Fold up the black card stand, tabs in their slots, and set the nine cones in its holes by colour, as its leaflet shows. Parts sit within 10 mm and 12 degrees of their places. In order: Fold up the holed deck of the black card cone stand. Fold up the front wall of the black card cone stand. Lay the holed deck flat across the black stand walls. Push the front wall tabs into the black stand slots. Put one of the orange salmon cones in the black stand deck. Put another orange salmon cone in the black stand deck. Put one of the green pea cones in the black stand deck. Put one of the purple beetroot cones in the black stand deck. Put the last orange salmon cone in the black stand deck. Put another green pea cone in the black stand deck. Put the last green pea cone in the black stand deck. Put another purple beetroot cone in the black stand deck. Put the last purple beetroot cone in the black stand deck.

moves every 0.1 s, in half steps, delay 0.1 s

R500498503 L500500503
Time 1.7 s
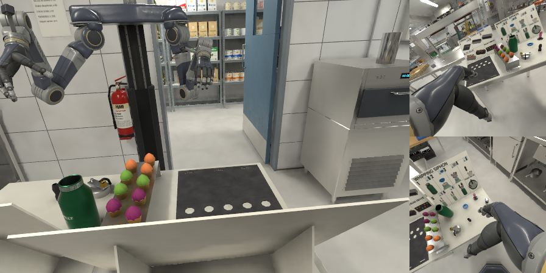C524 R369527421566573482442534426096t515488623i521606624m504606625r487607622l472604602e332546489 L493548488479593471480525595096t515512623i521394624m504394625r487393622l472396602e477569566

B502502499
B506507496
B512514491
B518521487
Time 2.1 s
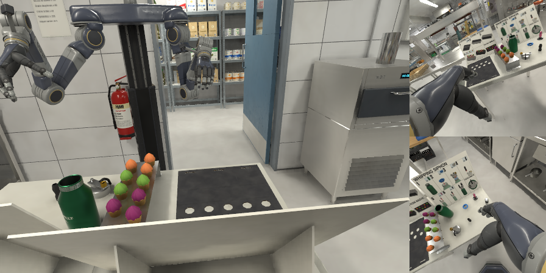C524 R369527421566573482442534426096t515488623i521606624m504606625r487607622l472604602e333546489 L494548486479593471481525595096t515512623i521394624m504394625r487393622l472396602e479569565

R511498501 B524527484
B529533480
B534538477
B538542474
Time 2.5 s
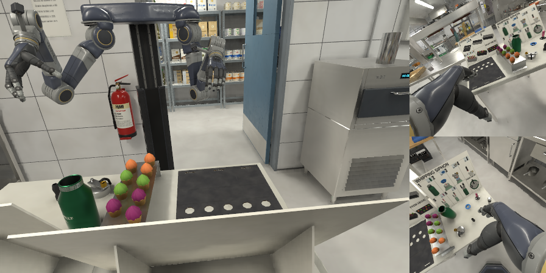C524 R379527418565573478438534430096t515488623i521606624m504606625r487607622l472604602e344545488 L507548476477593472486525596096t515512623i521394624m504394625r487393622l472396602e493569557

B541545472
B543547471
B544549470
B545550469
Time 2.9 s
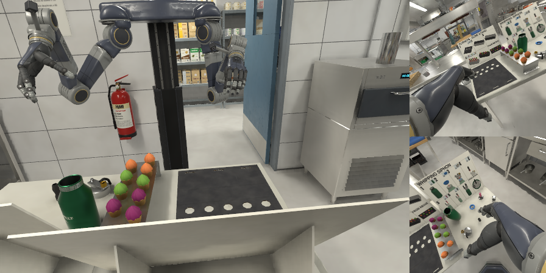C524 R392527411563573472432534435096t515488623i521606624m504606625r487607622l472604602e363546485 L524548459475593474495525597096t515512623i521394624m504394625r487393622l472396602e517569541

B545550469
B544549470
B542546471
L500498503 B540543473
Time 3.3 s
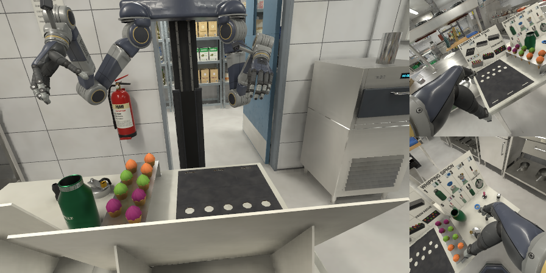C524 R405527404560573467426534442096t515488623i521606624m504606625r487607622l472604602e383546480 L542548438473593477504525597096t515512623i521394624m504394625r487393622l472396602e543569521

B536540475
B531535478
B526530482
B521524486
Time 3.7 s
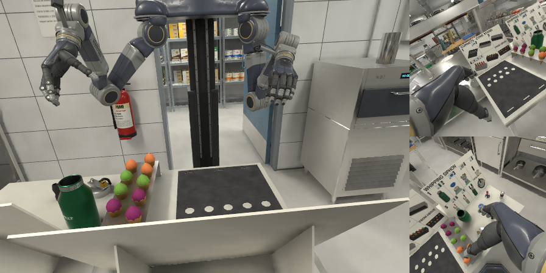C524 R415527397557573462422534448096t515488623i521606624m504606625r487607622l472604602e399546475 L554548421471593479511525596096t515512623i521394624m504394625r487393622l472396602e561569503

B516518489
B510511493
hold
hold
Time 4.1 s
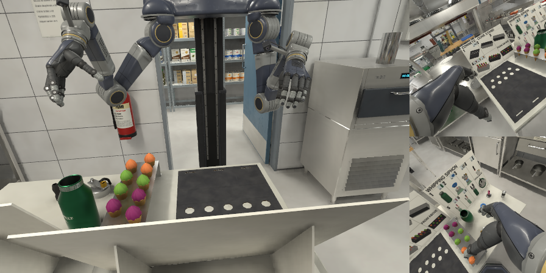C524 R419527394556573461420534450096t515488623i521606624m504606625r487607622l472604602e407546472 L559548414470593480514525596096t515512623i521394624m504394625r487393622l472396602e570569494

hold
hold
hold
hold
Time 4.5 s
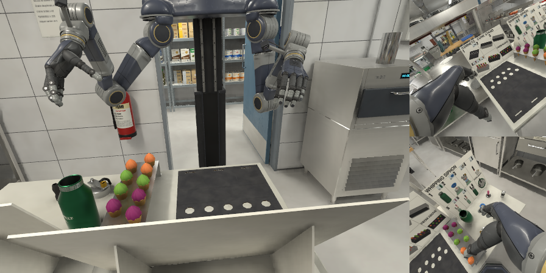C524 R418527395556573460420534450096t515488623i521606624m504606625r487607622l472604602e407546472 L557548415471593480514525596096t515512623i521394624m504394625r487393622l472396602e570569494

hold
hold
hold
hold
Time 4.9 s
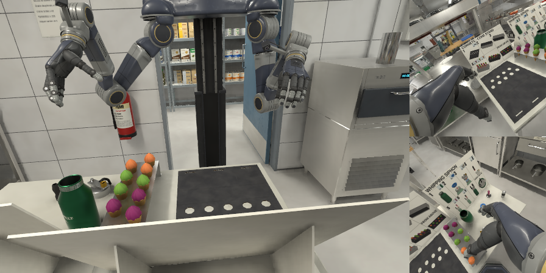C524 R418527395556573461420534450096t515488623i521606624m504606625r487607622l472604602e407546472 L558548415470593480514525596096t515512623i521394624m504394625r487393622l472396602e570569494

hold
Lt517491502i501493497m500497500
Lt548461497i502480490m500484497r499493498l499498499
Lt559431479i504471482m500471491r498479491l496494496
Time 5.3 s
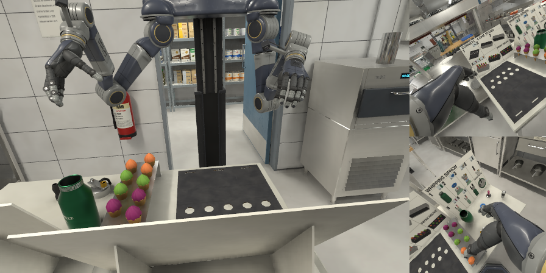C524 R418527395556573461420534450096t515488623i521606624m504606625r487607622l472604602e407546472 L558548415470593480514525596096t525508625i522392623m504392625r487393622l472396602e570569494

Lt538412459i505469476m500462482r497474486l492488490
Lt499420455m500470481r496473481l491486487
Lt482450469r497483486l492487486
Lt481477487m501494493r498490490l495491490
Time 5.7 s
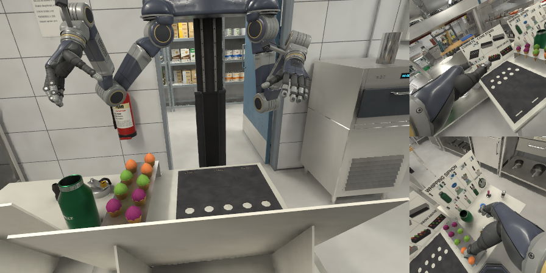C524 R418527395556573461420534450096t515488623i521606624m504606625r487607622l472604602e407546472 L558548415470593480514525596040t573410581i526360602m504351607r484362605l464384594e570569494

Lt490494498i500497496r499495495
Lt493497500
Ri499500500m500493500r500499500 Lt496498499m500499499r500499499
Ri497500500m500467494r500480501l501492504 Lt498499499
